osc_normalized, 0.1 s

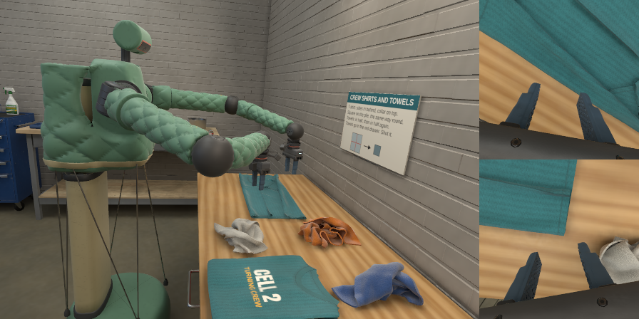R 669 -210 957, 0 1 -100, 33 -94 0, 49. L 882 -28 979, 0 0 -100, -33 94 0, 49. Base. Camera 376 -1421 1387, 16 96 -24, 99 -15 7

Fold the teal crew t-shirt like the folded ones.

[-0.005, 0.005, -0.021, 0.001, -0.001, -0.038, 0.11, -0.001, -0.083, -0.023, -0.001, -0.003, -0.042, 0.10, 0.000, 0.000, 0.000]
